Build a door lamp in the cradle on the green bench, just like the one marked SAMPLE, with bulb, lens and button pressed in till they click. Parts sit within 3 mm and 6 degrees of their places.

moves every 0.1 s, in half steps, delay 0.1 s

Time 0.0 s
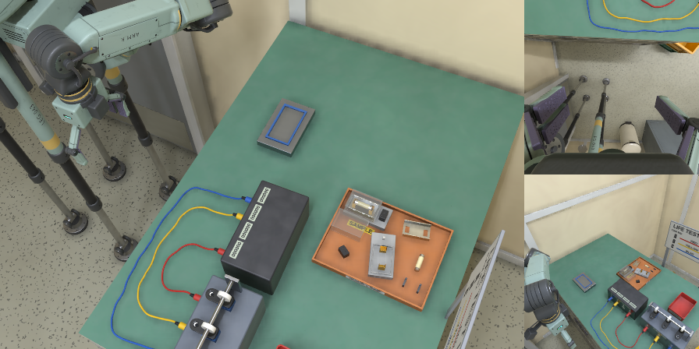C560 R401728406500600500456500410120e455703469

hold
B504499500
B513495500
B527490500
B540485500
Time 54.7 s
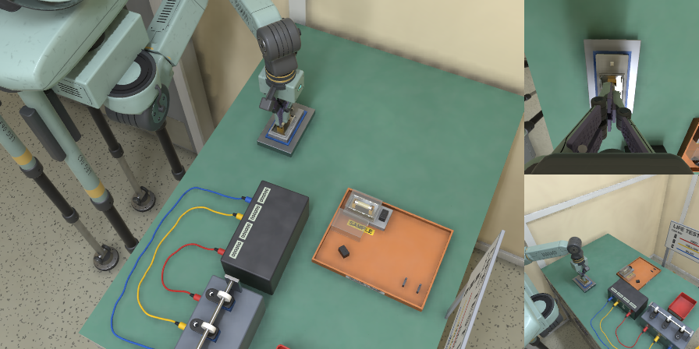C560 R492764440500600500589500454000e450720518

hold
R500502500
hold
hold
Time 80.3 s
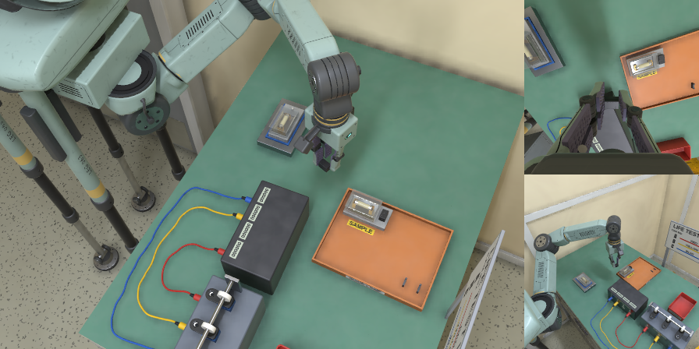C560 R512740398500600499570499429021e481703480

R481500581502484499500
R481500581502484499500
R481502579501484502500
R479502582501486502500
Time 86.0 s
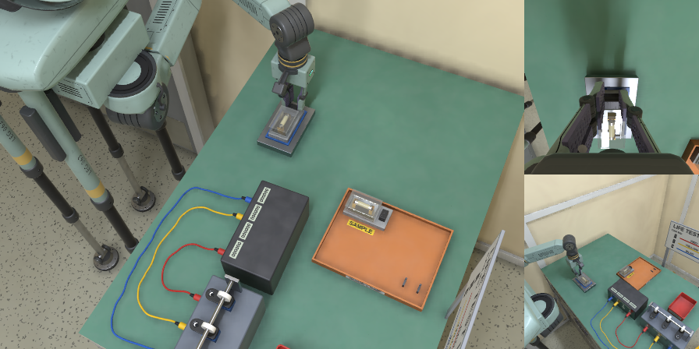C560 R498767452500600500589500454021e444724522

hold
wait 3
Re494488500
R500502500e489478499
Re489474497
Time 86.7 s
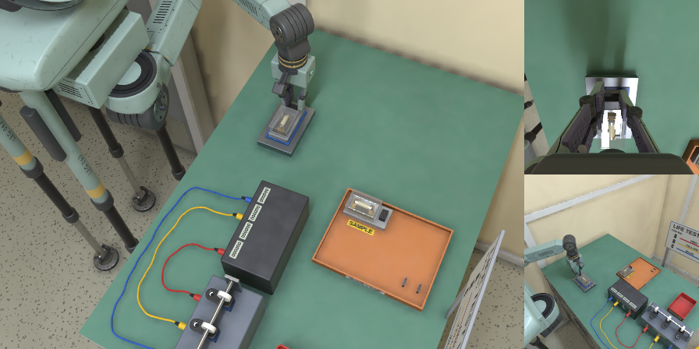C560 R499767452500600500589500454021e443722522

R500504500500502500500
Re496492499
R500506500
hold
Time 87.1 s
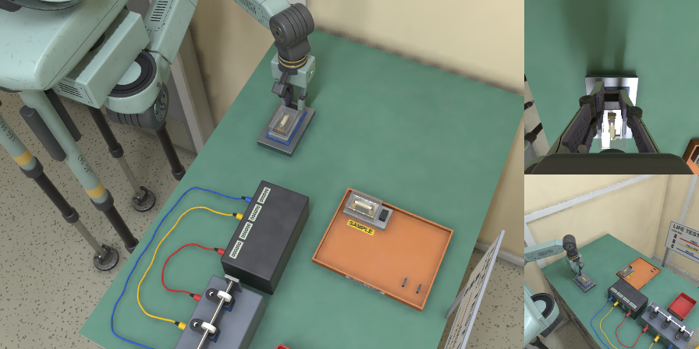C560 R498767452500600500589500454021e442719521

R500508500
R500510500
hold
R500510500
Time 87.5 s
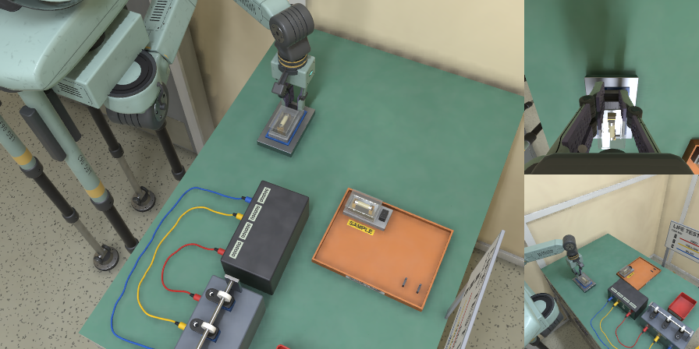C560 R498768452500600500589500454021e442719521

R500512500
hold
R500514500
hold
R502500499500500500500
hold
R500502500
hold
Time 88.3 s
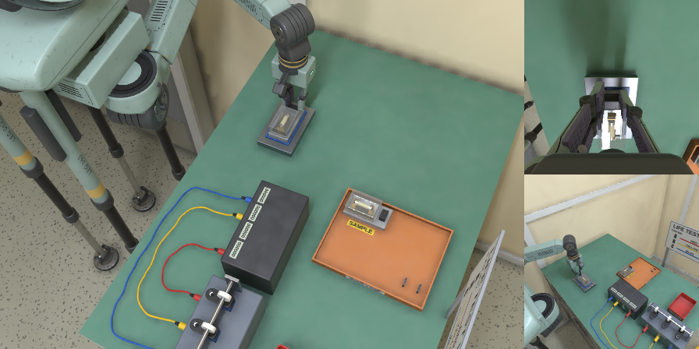C560 R498767452500600500589500454021e442720521

hold
hold
R500500500
hold
R500498500
R500496500
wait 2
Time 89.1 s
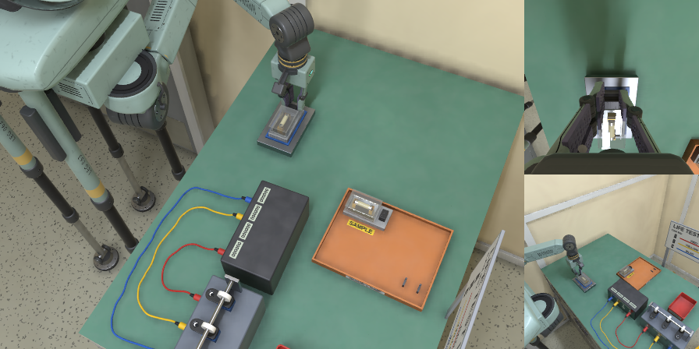C560 R498767452500600500589500454021e441719521

hold
R500502500
hold
R500502500
R500502500500500500515
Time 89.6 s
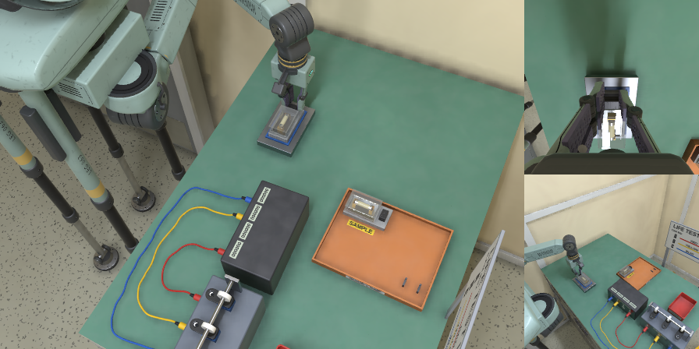C560 R498767452500600500589500454021e441719521

hold
hold
hold
hold
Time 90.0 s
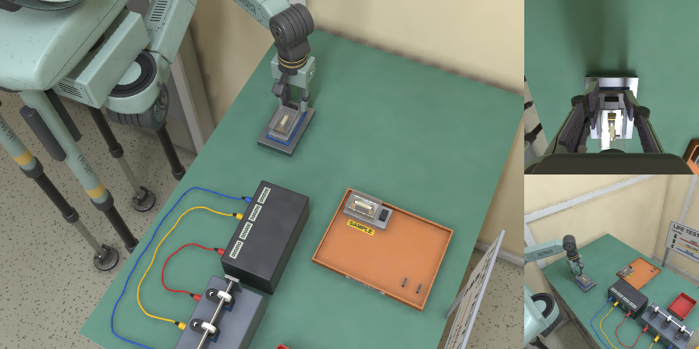C560 R498768452500600500589500454036e442720521

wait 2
R501494502
R503486501
R503474501
R501462502500500500508
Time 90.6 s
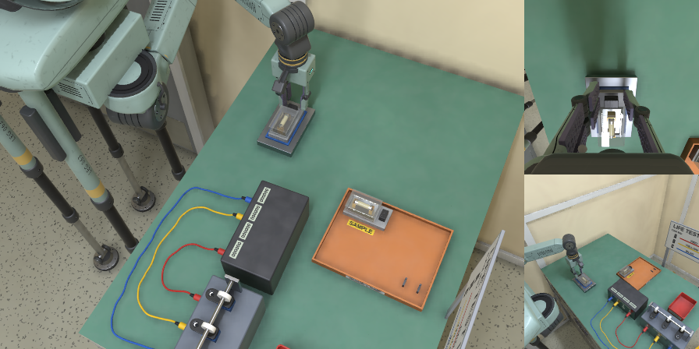C560 R499765452500600499589500454036e441718521

R501454504
R503450503500500500522
R501450502
R500450500501500502527
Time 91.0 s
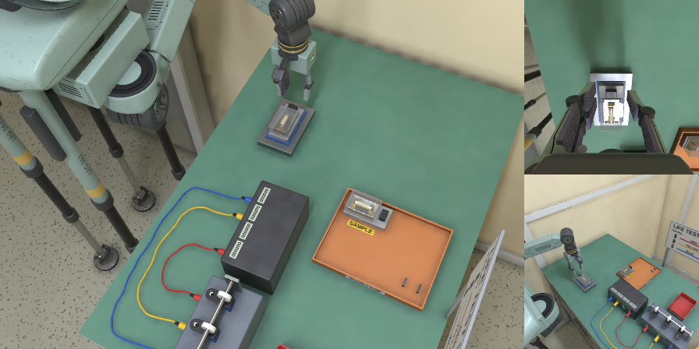C560 R499754453500600499589500454055e441714520

R500450500
R500450500500500500522
R501452502
R500458500500500500509
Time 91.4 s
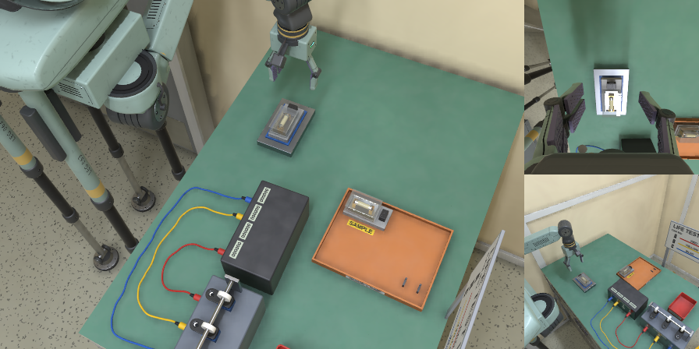C560 R499744453500600500589500454085e441710518

R500470500
R500482500e507498496
R500492500e508506500
R500498500
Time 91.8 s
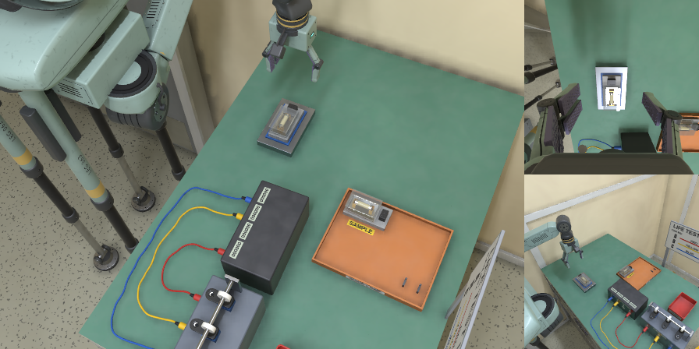C560 R499739453500600500589500454090e443709517

hold
R500500500
hold
hold
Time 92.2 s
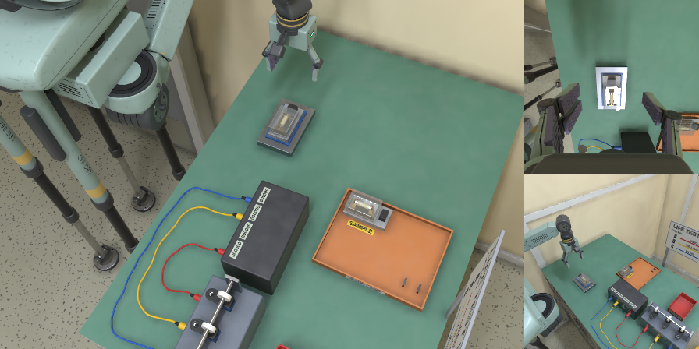C560 R499739453500600500589500454090e443709517

hold
hold
hold
hold
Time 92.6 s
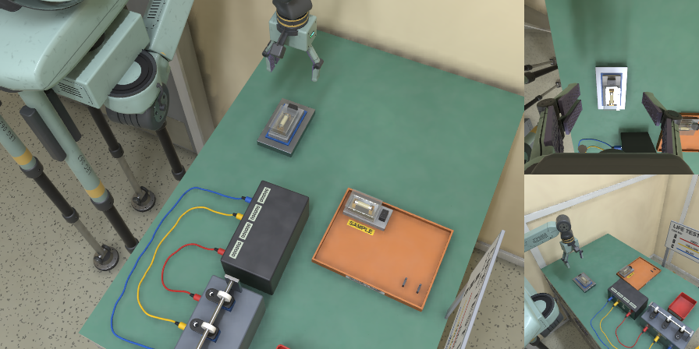C560 R499739453500600500589500454090e443709517

done
